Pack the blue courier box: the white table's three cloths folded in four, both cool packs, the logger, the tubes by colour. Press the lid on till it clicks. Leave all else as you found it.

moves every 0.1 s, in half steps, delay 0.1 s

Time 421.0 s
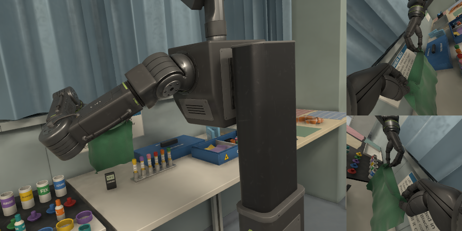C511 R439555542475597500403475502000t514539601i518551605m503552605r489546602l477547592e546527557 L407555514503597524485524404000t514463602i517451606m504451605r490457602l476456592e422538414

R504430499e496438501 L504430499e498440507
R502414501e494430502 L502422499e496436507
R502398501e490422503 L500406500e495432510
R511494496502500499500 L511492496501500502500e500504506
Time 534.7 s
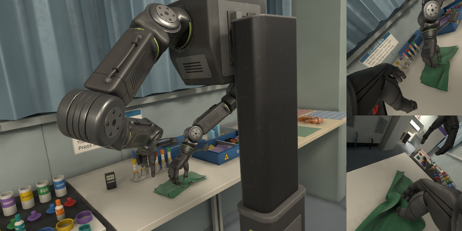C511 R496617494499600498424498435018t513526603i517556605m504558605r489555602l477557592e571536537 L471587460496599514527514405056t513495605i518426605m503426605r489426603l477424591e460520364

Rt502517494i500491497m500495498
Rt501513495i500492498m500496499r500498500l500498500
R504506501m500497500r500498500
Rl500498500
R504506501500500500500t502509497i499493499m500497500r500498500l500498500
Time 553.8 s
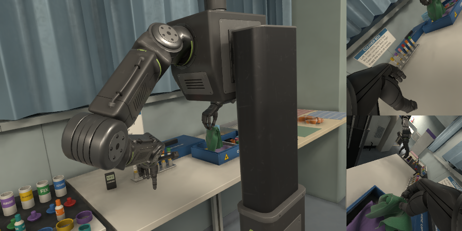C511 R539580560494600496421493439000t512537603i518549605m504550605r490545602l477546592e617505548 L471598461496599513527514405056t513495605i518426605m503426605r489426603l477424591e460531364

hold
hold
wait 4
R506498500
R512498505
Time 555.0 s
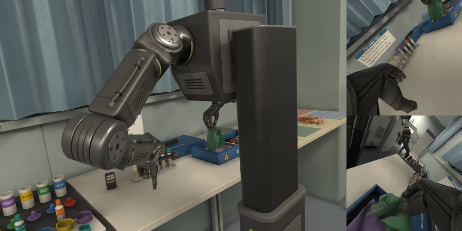C511 R542580562494600496421493439000t512537603i518549605m504550605r490545602l477546592e618503547 L471598461496599513527514405056t513495605i518426605m503426605r489426603l477424591e460531364

R540498529
R543500531502498499500
R544502535
R544506535503500497500
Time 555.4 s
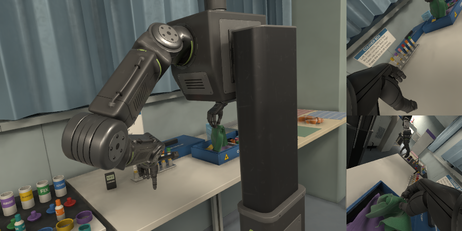C511 R549580567494600496421493439000t512537603i518549605m504550605r490545602l477546592e619502547 L471598461496599513527514405056t513495605i518426605m503426605r489426603l477424591e460531364

R533514526503500495500
R521522514504500493500l500499500
R507534502508500491500
R496540493511500488500e486512508
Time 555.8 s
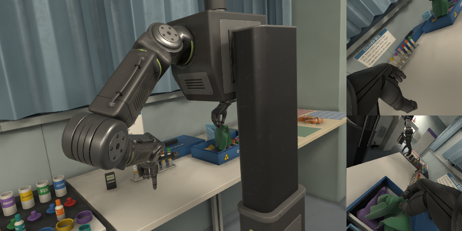C511 R554582571497600497421496438000t512537603i518549605m504550605r490545602l477546592e619503547 L471598461496599513527514405056t513495605i518426605m503426605r489426603l477424591e460531364

R485542486510500486500
R477538480510500486500
R471536473510500486500i499489496
R468532470511500488500
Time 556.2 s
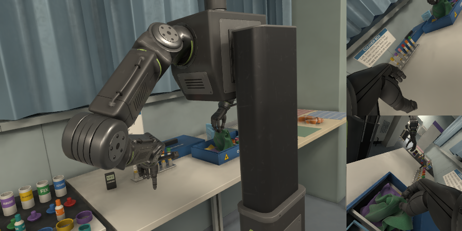C511 R552589569504600503421504438000t512537603i518549605m504550605r490545602l477546592e616505548 L471598461496599513527514405056t513495605i518426605m503426605r489426603l477424591e460531364

R465532469511500488500t503515493
R465530467509500489500
R465530467509500489500
R465530469509500489500
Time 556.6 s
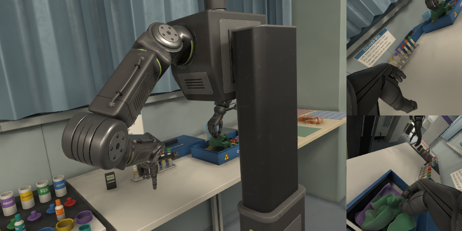C511 R547594565510599508422513439000t512537603i518549605m504550605r490545602l477545592e613509549 L471598461496599513527514405056t513495605i518426605m503426605r489426603l477424591e460531364

R466530471510500491500
R466530471510500491500
R468528472510500491500
R471528473508500491500
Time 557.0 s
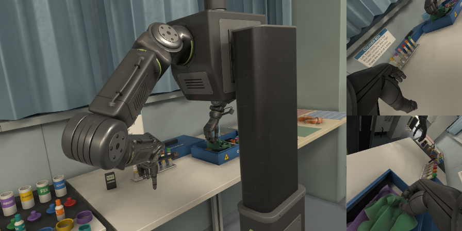C511 R542599561516598513423520440000t512537603i518549605m504550605r490545602l477545592e609513550 L471598461496599513527514405056t513495605i518426605m503426605r489426603l477424591e460531364

R476522476506500492500
R480516481505500494500
hold
hold
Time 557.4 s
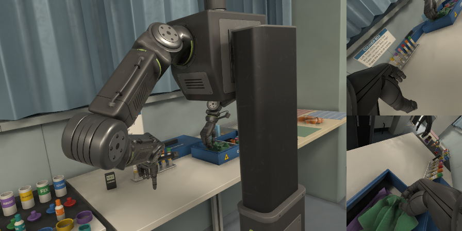C511 R538603558520597516424525440000t512536603i518549605m504550605r490545602l477545592e606516551 L471598461496599513527514405056t513495605i518426605m503426605r489426603l477424591e460531364

hold
hold
hold
R499506496
R498514494
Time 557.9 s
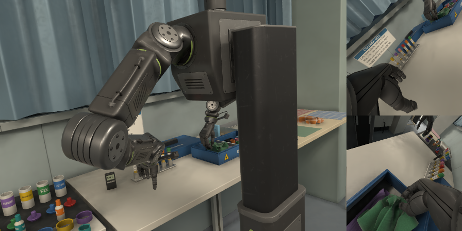C511 R537603557520597516424526440000t512536603i518549605m504550605r490545602l477545592e606517551 L471598461496599513527514405056t513495605i518426605m503426605r489426603l477424591e460531364

R496514493
R496510495
R496506495500502500500t502510496i499492497m500495498r500501500l499501500
Rt501499500i499498499m500499499r500505500l499505500
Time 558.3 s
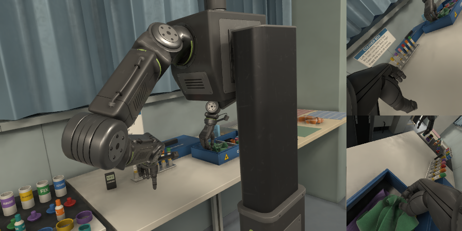C511 R537605557520597516424526441001t512536603i518549605m504550605r490545602l477546592e605518551 L471598461496599513527514405056t513495605i518426605m503426605r489426603l477424591e460531364

R499500496t501491502i499502500m500502500r500507500l500506500
Rt501490501i500503500r500506500l500506500
Rt500492502i500504501m499504501l500504500
R499498496t500496500m499505501r500503500l500504500
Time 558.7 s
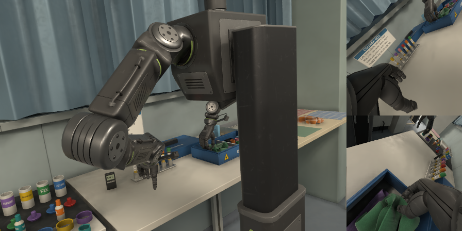C511 R537605556520597516423526441011t513527604i518552605m504549604r490552602l477553592e605518551 L471598461496599513527514405056t513495605i518426605m503426605r489426603l477424591e460531364

R496494493t500497500i500503500m499508501r500504500l500504500
R491488490499500502500t500499500i500501500r500502500l500502500
R485476486495500506500t500497500i500503500m500508501r500502500l500503500
R482466482492500509500t500498500i500502500m500507501l500502500
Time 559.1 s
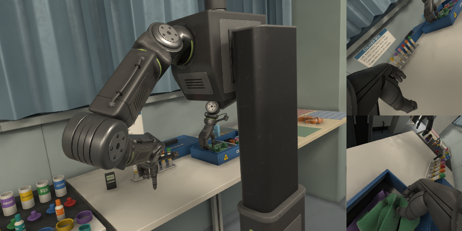C511 R536604555519597515423524441017t512524605i518554605m503555605r490555602l477556592e605518551 L471598461496599513527514405056t513495605i518426605m503426605r489426603l477424591e460531364

R482456482491498511500m500506501
R485452484490500514500
R491450490488500516500m500499500
R499452496488504516500m500496499
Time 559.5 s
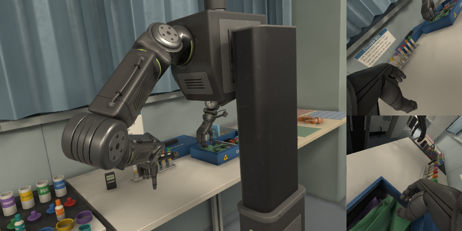C511 R533597553513599510422516440022t512523604i518556605m503560606r490556602l477558592e607515551 L470598460496599513527514405056t513495605i518426605m503426605r489426603l477424591e460531364

R509452503488506516500
R518454511490510514500
R527456515491514513500
R531460520491516513500
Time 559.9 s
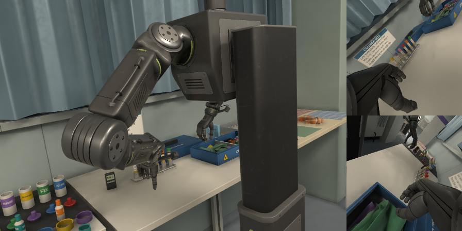C511 R534590554505600504418506443020t512523604i518556605m503556605r490556602l477558592e612510550 L471598461496599513527514405056t513495605i518426605m503426605r489426603l477424591e460531364

R531468518493514511500
R526476517496512507500
R518484511
hold
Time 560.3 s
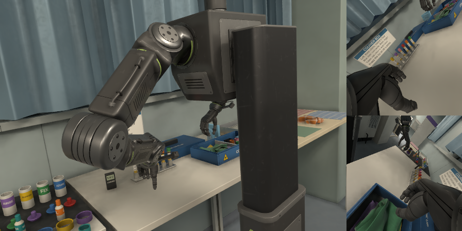C511 R538586557500600501414501448020t512523604i518556605m503556605r490556602l477558592e617506548 L471598460496599513527514405056t513495605i518426605m503426605r489426603l477424591e460531364

hold
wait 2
R502500499498498501500t500499500i500501500r500501500l500501500
R501502504t500497500i500503500m500503500r500504500l500503500
R503506510498496501500
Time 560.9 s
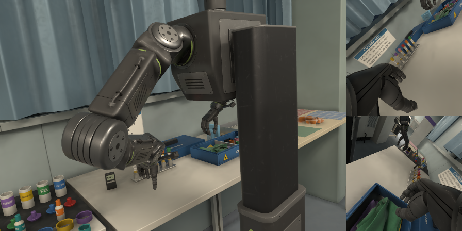C511 R539585557500600500414500448021t512522604i518556605m503556605r490556602l477558592e617505548 L471598460496599513527514405056t513495605i518426605m503426605r489426603l477424591e460531364

R504508513500494500500t500497500i500502500l500502500
R503512516500492500500t500496500i500503500m500503500r500503500l500503500
R503516518500492500500t500498500r500502500
R503520518500492500500t500496500i500505500m500504500r500504500l500505500
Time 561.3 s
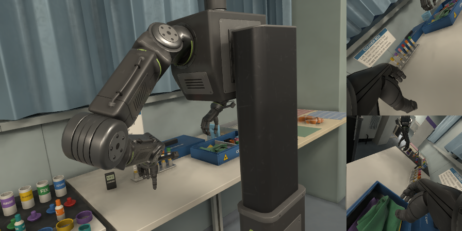C511 R539587559500600500416500446029t512518604i518560605m503560605r490561602l477562592e615507548 L471598461496599513527514405056t513495605i518426605m503426605r489426603l477424591e460531364

R503522518500492500500t500498500i500502500m500502500r500502500l500502500
R503524516500492500500t500495500i500505500m500505500r500505500l500505500
R502526514t501497500i500502500m500502500r500502500l500502500
R502528512500494500500t501494500i500506500m501505500r500506500l500505500
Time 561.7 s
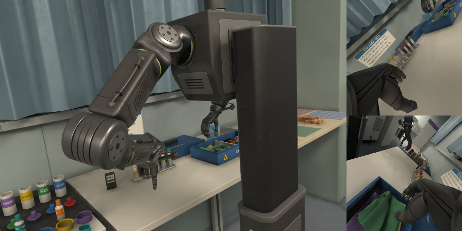C511 R540591563500600499418499442037t512515604i518565605m503565605r490565602l477567592e613510549 L471598461496599513527514405056t513495605i518426605m503426605r489426603l477424591e460531364

R499528511t500498500i500502500m501502500r500502500l500502500
R499530511500496500500t500494500i500506500m500506500r500506500l500504500e480514508
R497532509500496500500t500498500i500502500m500502500r500502500l500502500e479518506
R497536509502496499500t500493500i500506500m500507500r500507500l500506499
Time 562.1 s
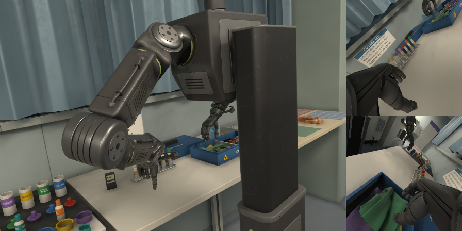C511 R540595565500600499420499440047t513510604i518570605m503570605r489570602l477571592e610513550 L471598461496599513527514405056t513495605i518426605m503426605r489426603l477424591e460531364

R498540507502496499500t500498500i500502500m500502500r500502500l500502500
R502542501t500495500i500504500m500505500r500504500l500502500
R506542492i500503500
R517534480m500502500l500502500
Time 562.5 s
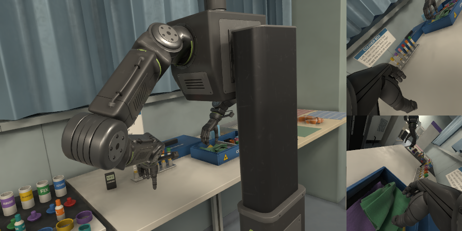C511 R539602566500600499421500439057t513505605i518574606m503574605r489574602l477575592e607517550 L471598461496599513527514405056t513495605i518426605m503426605r489426603l477424591e460531364

R527524467r500501500l500502499
R535512458
R540506452
R537508457
